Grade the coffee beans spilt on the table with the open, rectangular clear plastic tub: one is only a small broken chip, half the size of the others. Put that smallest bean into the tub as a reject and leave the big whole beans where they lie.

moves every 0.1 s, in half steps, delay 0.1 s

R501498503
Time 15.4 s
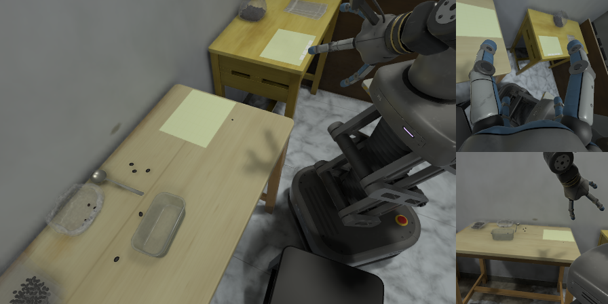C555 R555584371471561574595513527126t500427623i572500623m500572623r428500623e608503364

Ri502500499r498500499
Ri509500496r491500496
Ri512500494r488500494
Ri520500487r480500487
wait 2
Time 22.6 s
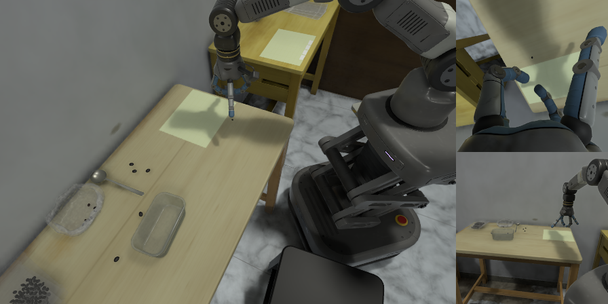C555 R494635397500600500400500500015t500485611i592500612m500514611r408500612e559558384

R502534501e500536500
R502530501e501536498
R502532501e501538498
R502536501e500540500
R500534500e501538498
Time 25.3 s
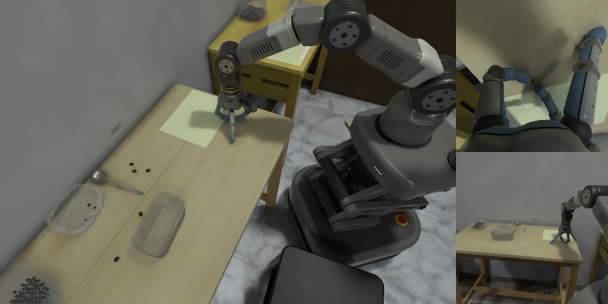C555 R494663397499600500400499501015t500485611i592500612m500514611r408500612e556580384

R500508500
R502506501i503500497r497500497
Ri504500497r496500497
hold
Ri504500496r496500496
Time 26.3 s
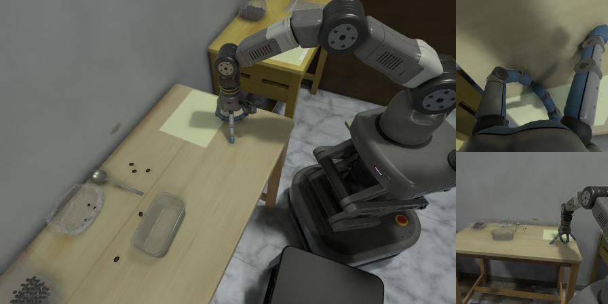C555 R493664397499600500400499501006t500491611i594500611m500510611r406500611e556580384

Rt500504501m500496501
Rt500499500m500500501
Rt500499500i501500499m500499499r499500499
R503506499499500497500i500500499r500500499
Ri499500500r501500500
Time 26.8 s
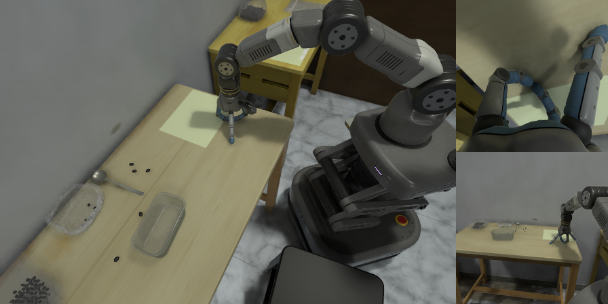C555 R493664397499600500400499501001t500493610i594500611m500508610r406500611e556580384

hold
hold
R503496502
R503488502
R502482501i501500500m500499500
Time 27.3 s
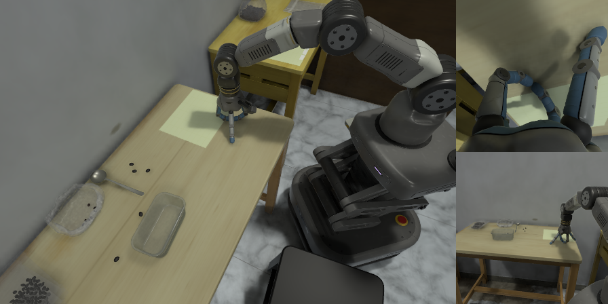C555 R493663397500600500400500501001t500492611i591500613m500507610r409500613e556580384

R503478499t500501500r498500499
R503476499
R502472501t500504500i505500496m500496501r494500494
R500466500t500504500
R500464500t500501500m500500501
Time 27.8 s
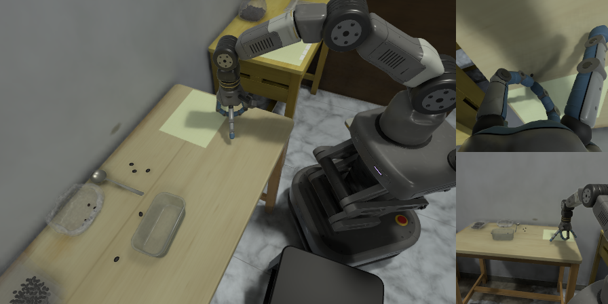C555 R494657397500600500400500501000t500494611i594500610m500506611r407500611e557578384

R502476501t500502499i499500500m500497498r499500500
Ri498500501
Ri497500503r502500502
Ri498500502r504500503
Rr503500502
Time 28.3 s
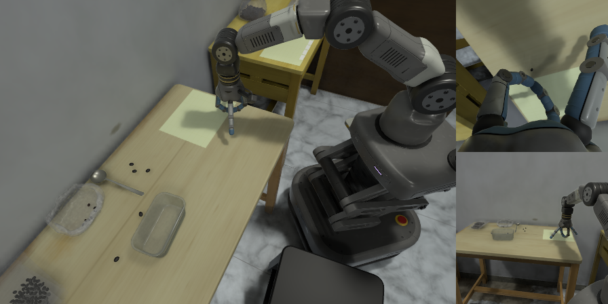C555 R493654397500600500400500501000t500495611i594500611m500505611r406500610e558577384

R502508501t500499499i499500500m500500499r500500501
R503518502t500494500i502500498m500505500r497500498
R503526502t500491500i504500496m500509500r496500497
R502528501i504500497
R502526501
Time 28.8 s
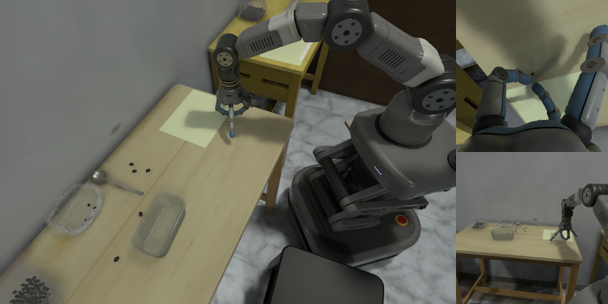C555 R494658398500600500400500501009t500488611i594500610m500511611r404500609e557578384

R502522501
R502516501
R500510500
R500506500
R502506501
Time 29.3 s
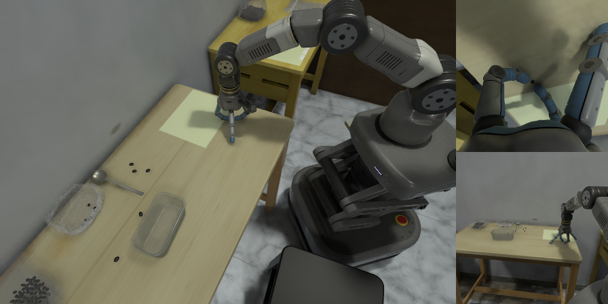C555 R494663398500600500400500501015t500486611i596500608m500514611r404500609e556580384

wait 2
R503500499
R501498498
Rt500499501
R502502501m500501501
R502502501t500504500m500496500
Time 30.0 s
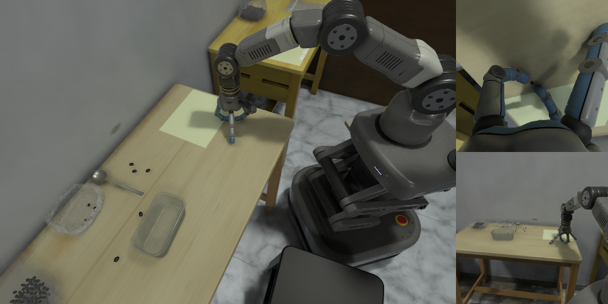C555 R494664397500600500400500501014t500486611i596500608m500514611r404500609e556581384

hold
Rt500504500m500495500
Rt500504501m500496501
Rt500504501m500496501
Rt500504501m500496501
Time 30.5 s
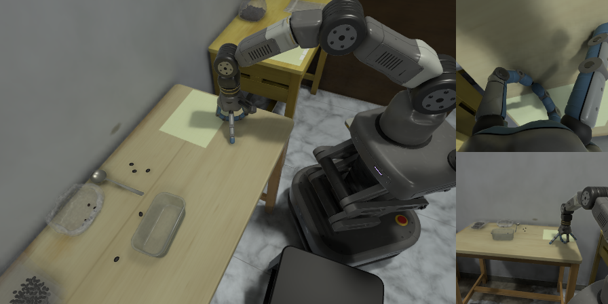C555 R494664397500600500400500501003t500492611i596500608m500509611r404500609e556581384

Rt500504501m500496501
Rt500501499i499500501m500498498r501500501
Ri498500502r502500502
Ri497500502
Rr502500502
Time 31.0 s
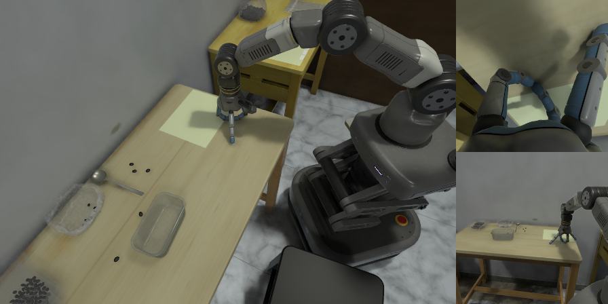C555 R493664397500600500400500501000t500494611i595500609m500508611r405500610e556581384

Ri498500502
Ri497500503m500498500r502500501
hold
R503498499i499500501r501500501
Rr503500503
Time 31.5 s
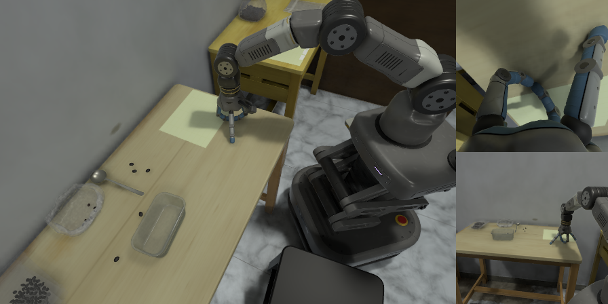C555 R493664397500600500400500501000t500494611i593500612m500507611r407500611e556581384

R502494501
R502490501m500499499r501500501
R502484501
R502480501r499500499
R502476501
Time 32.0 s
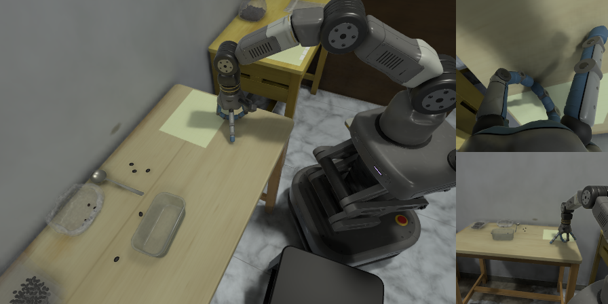C555 R494662397500600500400500501000t500494611i593500612m500507611r408500612e556580384

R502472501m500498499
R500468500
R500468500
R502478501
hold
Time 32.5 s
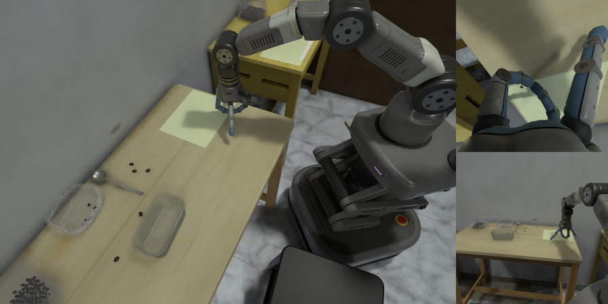C555 R494654397500600500400500501000t500494610i593500612m500506610r410500614e558577384

hold
hold
hold
R499502513r497500497
R494504527t500498500i501500499m500501500
R491506539t500494501i502500498m500505501
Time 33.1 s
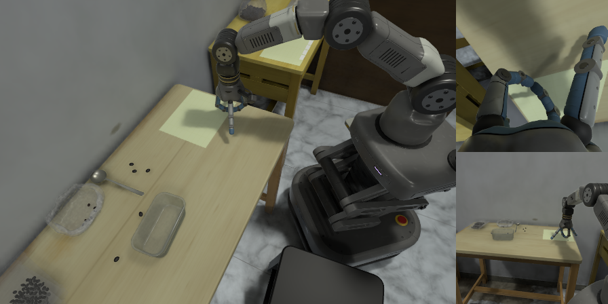C555 R493655399500600500400500501000t500494610i593500612m500506610r410500614e558578384

R492506542t500492501i503500497m500508501r496500497
R493504536501498503500
R497502527i502500498
R499500513r497500497
Ri504500496r497500497
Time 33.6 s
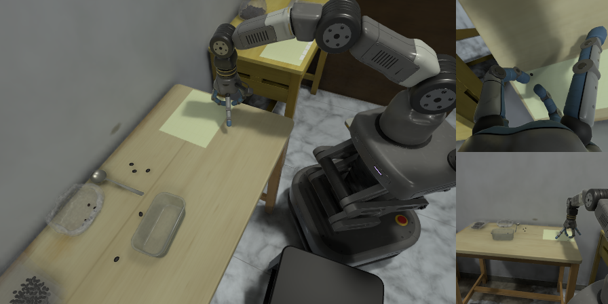C555 R491656408499600500400499500014t500486611i592500612m500514611r407500611e556583389

Rr497500497
hold
R502498501500502500500
R502498501500512500500
R500500500500526500500
R500502500500538500500
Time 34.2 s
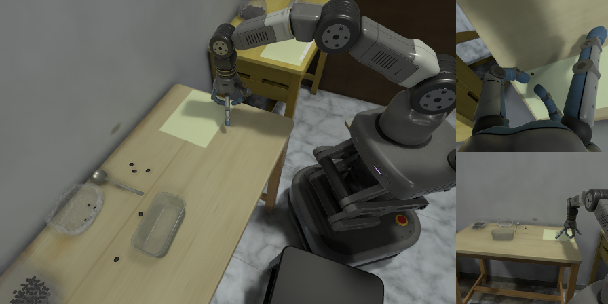C555 R491657408499600500400499507015t500486611i592500612m500514611r407500612e556583389

R502504501499548502500
R502504501499554502500
R502504501499556502500
R500504500499556502500
R500504500499558502500
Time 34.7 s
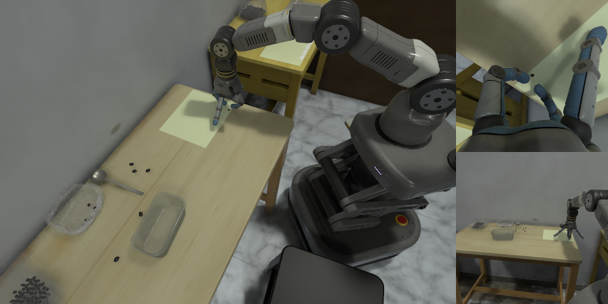C555 R491658408498600500414498551015t500486611i592500612m500514611r407500612e555584390

R502504501497558501500
R502504501497556501500
R502504501499556502500
R501504498499558502500
R500504500499558502500
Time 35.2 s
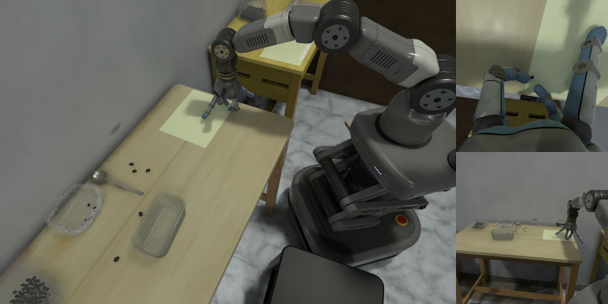C555 R491660409497600499453499588015t500486611i592500612m500514611r407500612e555584390

R500504500499556502500
R502504501500554500500
R502504501500546500500
R502506501499528502500
R502508501
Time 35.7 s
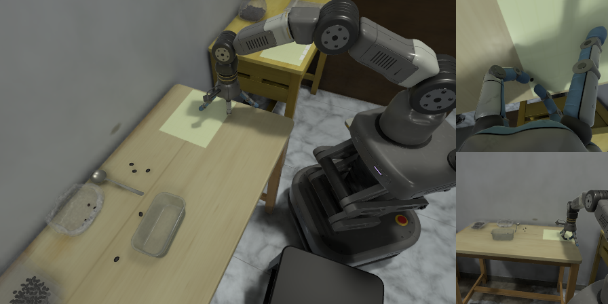C555 R491662409496600500500500600015t500486611i592500612m500514611r407500612e555584390

R500508500
R501506498
Rr495500496
hold
R502500501r496500496
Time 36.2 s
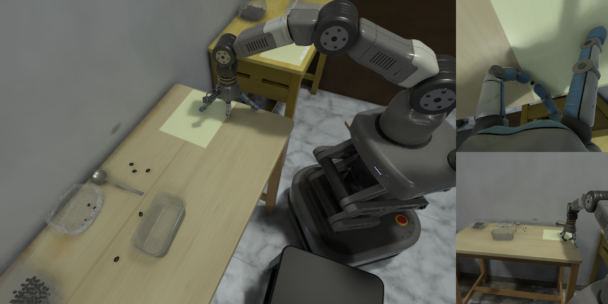C555 R491663408496600500500500600015t500486611i592500612m500514611r405500610e555585390

Rr496500496
hold
Rr498500498
R502500501t500505500m500495500r501500500
hold
Rt500505500m500495500
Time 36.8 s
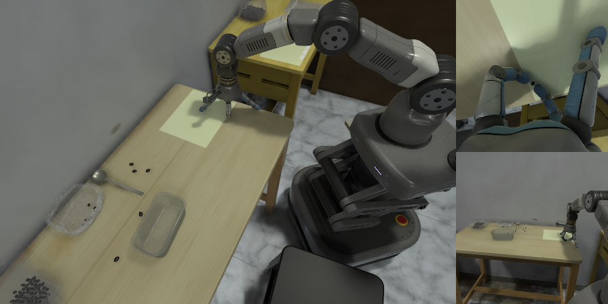C555 R491664408496600500500500600013t500487611i592500612m500513611r403500608e555584390

Rt500505500m500495500
Rt500505500m500495500
Rt500505500m500495500
Rt500502500m500499500
Rt500502499i503500497m500496498r499500500
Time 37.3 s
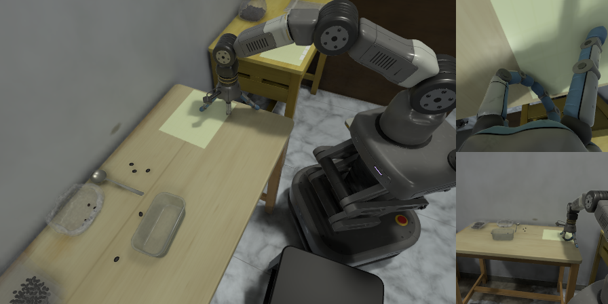C555 R491663409496600500500500600000t500494612i592500612m500508612r405500610e555585390

Rt500502498i502500498r501500500
Ri501500499r501500501
Rr504500503
hold
hold
R500498500i502500498r504500503
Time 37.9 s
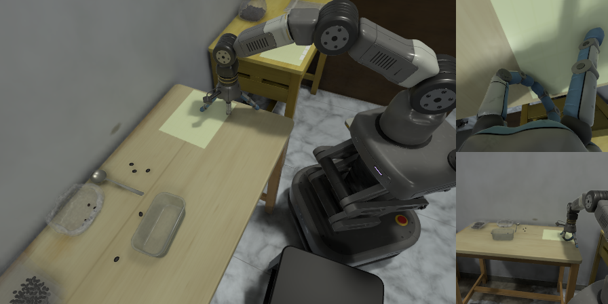C555 R491663409496600500500500600000t500494612i591500613m500508612r406500610e555585390

R500496500
R500492500500500500500
R502488501501500498500
R502486501500500496500
R500486500500500496500
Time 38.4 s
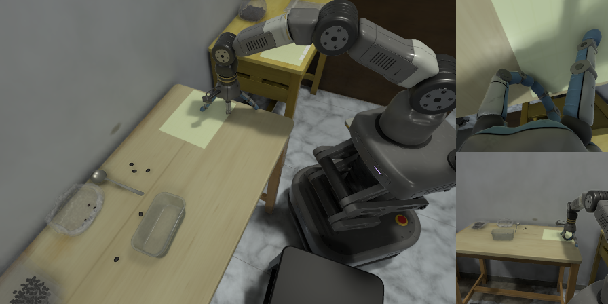C555 R491662409497600500500500600000t500494612i589500615m500507612r409500612e555585390

R500492500499500497500
R502496501
hold
hold
R498496492
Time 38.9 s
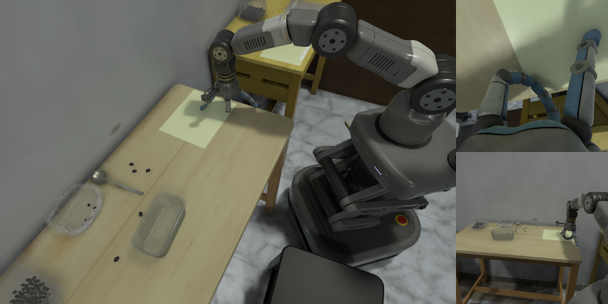C555 R491661409499600500500500600000t500494612i589500615m500507612r409500613e554586390

R494494480
R490492465
R485488450
R480482435
R478478424
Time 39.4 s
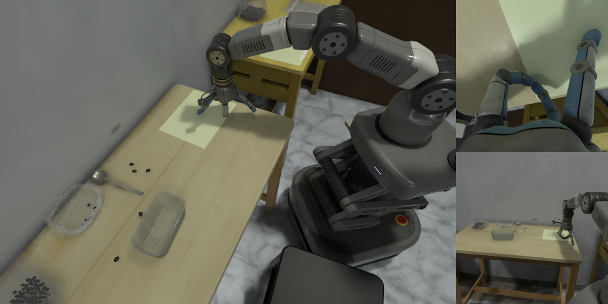C555 R488659401499600500500500600000t500494612i589500615m500507612r409500613e553586386

R475476417498502503500
R468474413495506508500
R461472410490510515500
R455470411487512520500
R458470411485512523500
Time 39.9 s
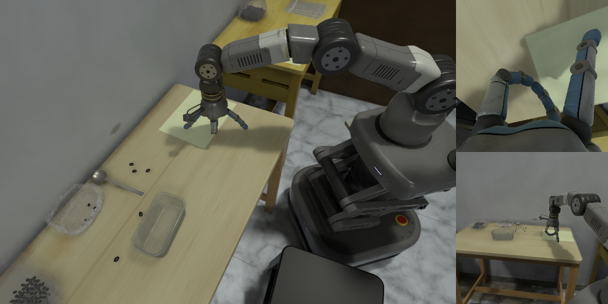C555 R480653378493600497504503600000t500494612i589500615m500507612r409500613e551588376

R461472410483512522500
R463472409483512522500
R465474411483512522500
R466474409481512521500
R466476409481512521500
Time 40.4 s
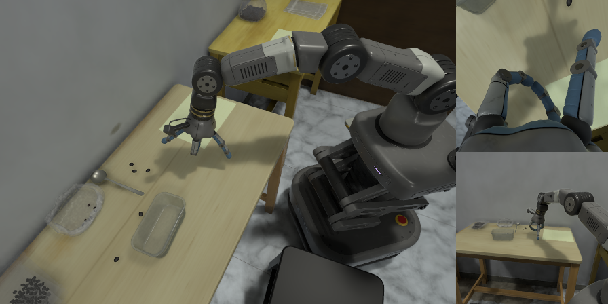C555 R468646353472595485513520597000t500494612i589500615m500507612r409500613e552586367

R465478411481512521500
R465480411480512520500
R465482411480512520500
R469486416480510520500
R474490423480510520500
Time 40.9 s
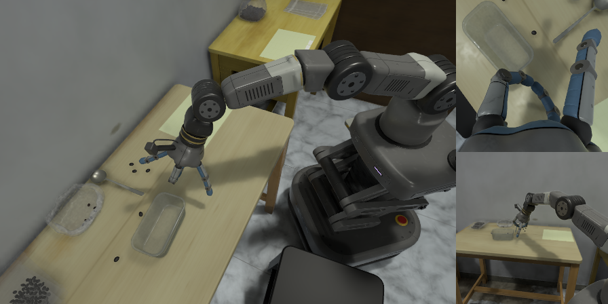C555 R458641328453584473519539590000t500494612i589500615m500507612r409500613e552590358

R475494432478510519500
R475502439478510519500
R478508445479508517500
R482514455480508516500
R484516466481508514500
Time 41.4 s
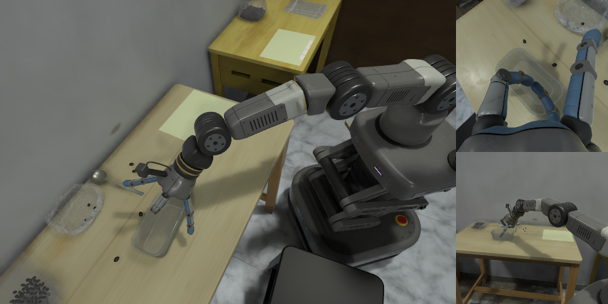C555 R450640309437568463518559579000t500494612i589500615m500507612r409500613e552597351

R489518476485504512500
R495518485492502509500
R499514494495502504500
R501508498
R500502500499500502500
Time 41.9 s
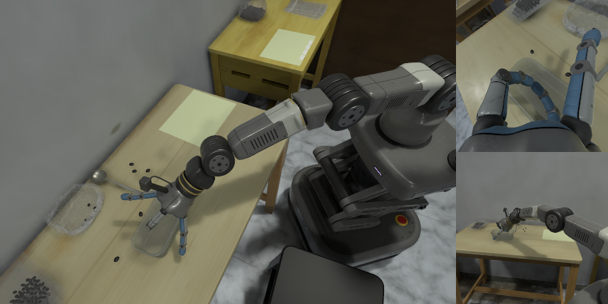C555 R447645302430558459516569571000t500494612i589500615m500507612r409500613e551601349

hold
hold
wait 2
R502496504
hold
R501496506
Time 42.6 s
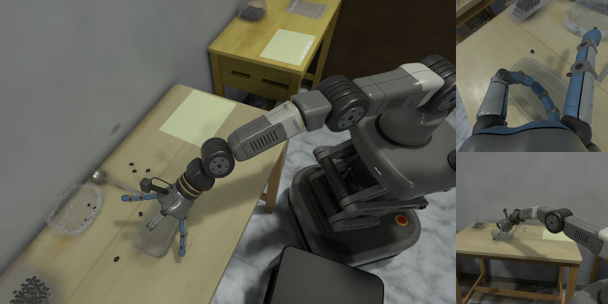C555 R447646302429557459515569571000t500494612i589500615m500507612r409500613e551602349

hold
hold
hold
R502508501503498499500
R501518503504496500500
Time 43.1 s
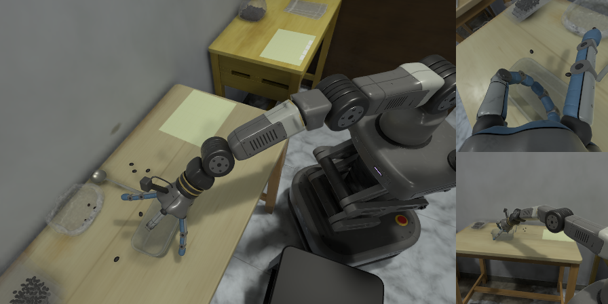C555 R447646303429557459515569571000t500494612i589500615m500507612r409500613e551601349

R502520504504496500500
R502516504503496499500
R501510503
R501506503t500502499i503500498m500497498
Rt500501499i501500499m500499499
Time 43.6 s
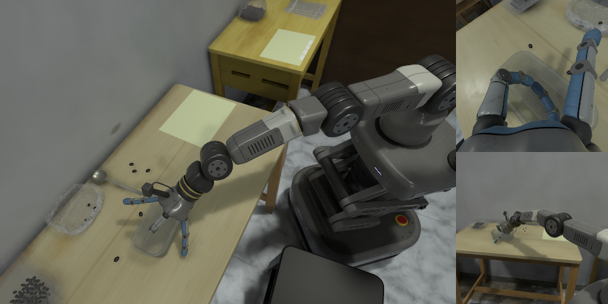C555 R447651303431559458513567573000t500494612i589500615m500507612r409500613e550606349

Rt500499500i499500500m500501500
Rt500496500i499500501m500504500
Rt500494500i498500502m500506500
Rt500494500i503500498r497500498
Ri505500496m500503499r496500497
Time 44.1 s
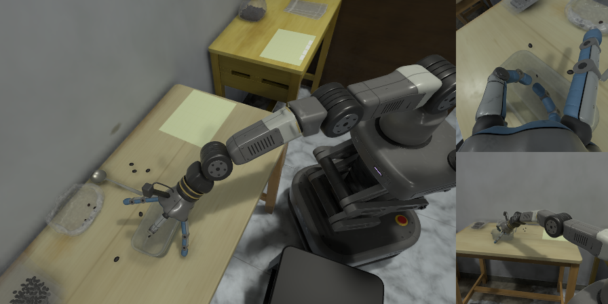C555 R447651303431559458513567573008t500489612i589500615m500511612r409500613e550607349

Rr496500497
Ri504500496r497500498
Ri503500497
Ri503500497
Ri502500498r499500499
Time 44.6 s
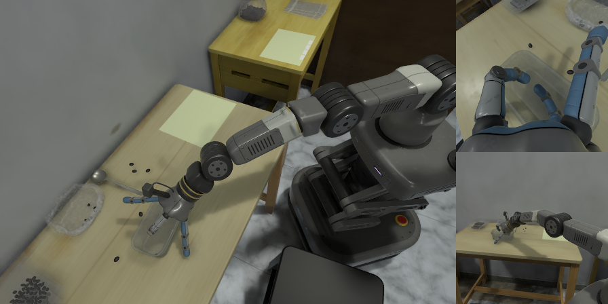C555 R447651303431559458513567573013t500487612i593500612m500513611r405500609e550607349

hold
hold
Ri504500496
hold
hold
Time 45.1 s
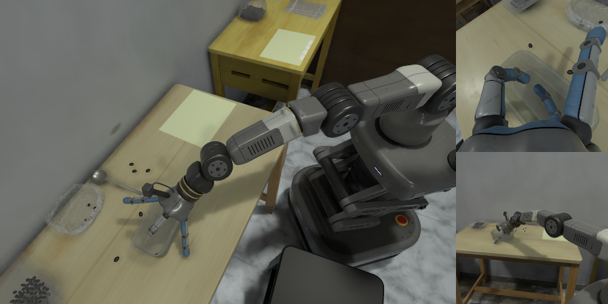C555 R447651303431559458513567573013t500487612i592500612m500513611r405500610e550607349

hold
hold
R503480502
R505460503t500494499m500506500
R508440505t500484499m500515500
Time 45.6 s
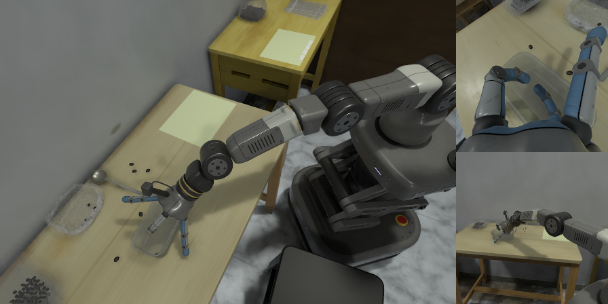C555 R447649303431559458513567573013t500487612i592500612m500513611r405500610e551605349

R513424506501500498500t500486500
R521418509504498493500m500510500
R527418513506498487500t500497500
R536424518506500483500t500499500
R545430519506502483500
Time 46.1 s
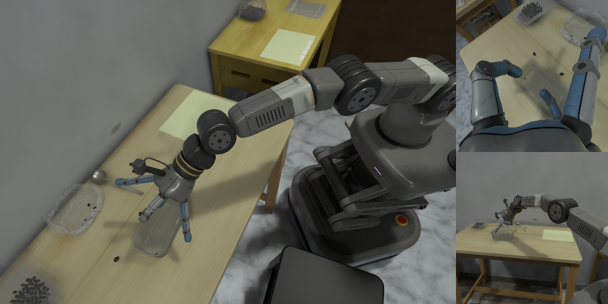C555 R452629305435564460517564575043t500471611i592500612m500528611r405500610e553591350

R548442522508500484500
R545456519508500484500
R533472515505500484500
R522484510503500488500
R510492507502500494500
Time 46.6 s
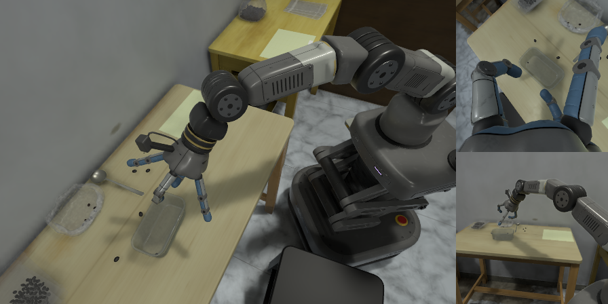C555 R463618309445576464526556579044t500471611i592500612m500528611r405500610e559579352

hold
hold
hold
hold
hold
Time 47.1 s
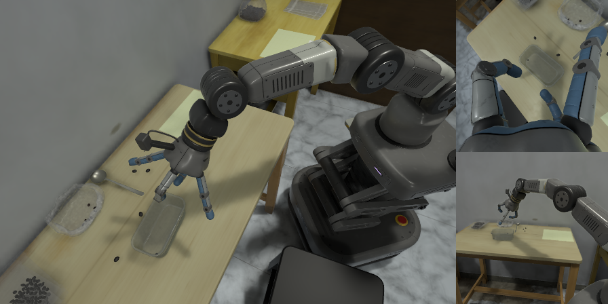C555 R463618310446577465527555579044t500471611i592500612m500528611r405500610e558579352

hold
hold
hold
hold
hold
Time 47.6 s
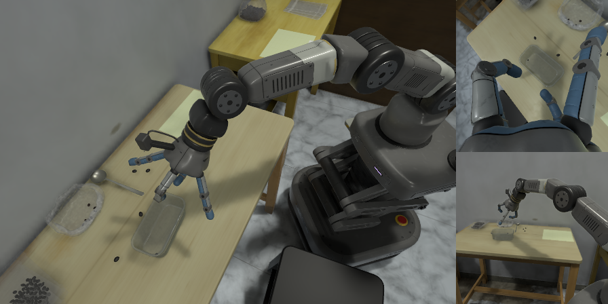C555 R463618310446577465527555579044t500471611i592500612m500528611r405500610e558579352

done
